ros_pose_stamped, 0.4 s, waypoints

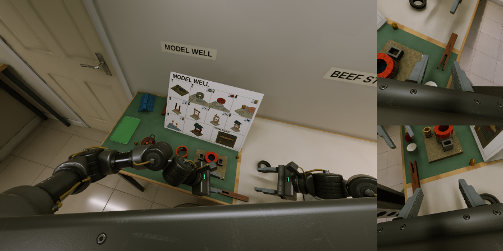R 269 -298 77, 30 69 -66, 92 -39 0, 72. L 259 -125 85, -6 -72 -69, -99 10 -1, 46. Base. Camera 121 -4 709, 56 -3 -83, -5 -100 0
right_pose: {position: {x: 0.2686, y: -0.2984, z: 0.0769}, orientation: {x: -0.761, y: -0.503, z: -0.343, w: 0.224}}
right_gripper: {position: 0.0719}
left_pose: {position: {x: 0.2592, y: -0.1254, z: 0.0845}, orientation: {x: 0.613, y: -0.684, z: 0.269, w: 0.288}}
left_gripper: {position: 0.0459}
base: {forward: 0.0000, left: 0.0000, turn_left: 0.000}

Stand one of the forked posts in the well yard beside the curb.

right_pose: {position: {x: 0.2685, y: -0.2985, z: 0.0770}, orientation: {x: -0.761, y: -0.503, z: -0.343, w: 0.224}}
left_pose: {position: {x: 0.2372, y: -0.1645, z: 0.0714}, orientation: {x: 0.539, y: -0.750, z: 0.226, w: 0.310}}
base: {forward: 0.0001, left: 0.0000, turn_left: 0.000}
